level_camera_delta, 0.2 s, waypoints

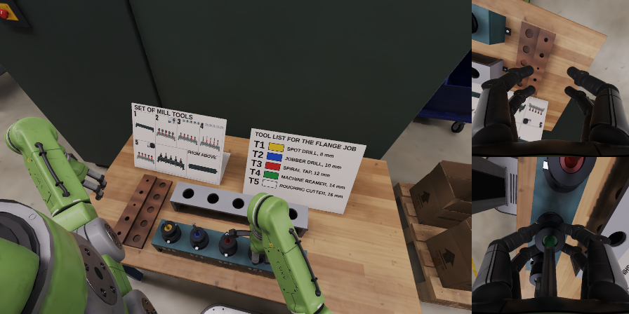R 72 732 217, 0 100 -1, -3 1 100, 27, tips 19 -22 146, 18 21 146, -18 24 145, -18 -23 145. L -461 632 355, 0 100 -1, -100 0 -8, 50, tips 18 33 147, 18 -33 146, -18 -33 147, -18 33 147. Base. Camera 888, 0 79 62, 100 0 0

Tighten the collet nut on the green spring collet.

R501500499500503500485t499516494i501479491m501475490r501523491 L500500500500500500501i500499500m500500500r500500500 B500500500
